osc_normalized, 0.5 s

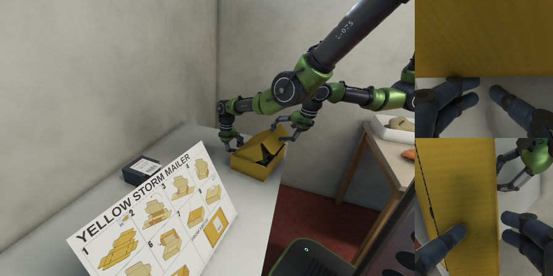R 391 5 187, 69 12 -72, 70 12 70, 39, tips 0 -28 145, 12 27 146, -12 28 146. L 562 65 59, -14 -54 -83, 8 83 -55, 10, tips 0 14 146, 12 -13 146, -12 -13 146. Base. Camera 43 762 582, 64 -60 -48, -68 -73 0

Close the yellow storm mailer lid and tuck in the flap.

[0.083, 0.018, -0.272, -0.001, 0.021, -0.001, 0.36, 0.000, 0.000, 0.000, 0.000, 0.000, 0.000, 0.000, 0.000, 0.000, 0.000, 0.000, 0.000, 0.000, 0.000, 0.000, 0.84, 0.000, 0.000, 0.000, 0.000, 0.000, 0.000, 0.000, 0.000, 0.000, 0.000, 0.000, 0.000]
